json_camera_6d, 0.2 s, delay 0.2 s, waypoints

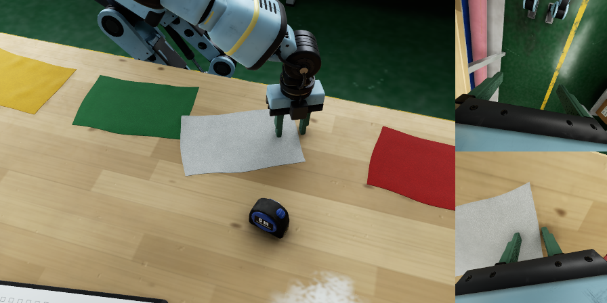R 140 -49 1056, 1 64 77, 99 -12 8, 43. L 250 -540 1165, 2 63 77, 29 -74 60, 110. Camera 802, -2 -63 -77
{"right": {"position": [0.140, -0.049, 1.056], "rotation": [-0.141, -0.760, 0.635, 0.990, -0.115, 0.082], "gripper": 0.043}, "left": {"position": [0.250, -0.540, 1.165], "rotation": [-0.955, -0.216, 0.201, 0.295, -0.742, 0.602], "gripper": 0.110}}

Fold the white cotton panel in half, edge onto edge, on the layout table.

{"right": {"position": [0.135, -0.046, 1.059], "rotation": [-0.138, -0.762, 0.633, 0.990, -0.118, 0.075], "gripper": 0.033}, "left": {"position": [0.251, -0.539, 1.164], "rotation": [-0.955, -0.217, 0.200, 0.295, -0.742, 0.602], "gripper": 0.110}}
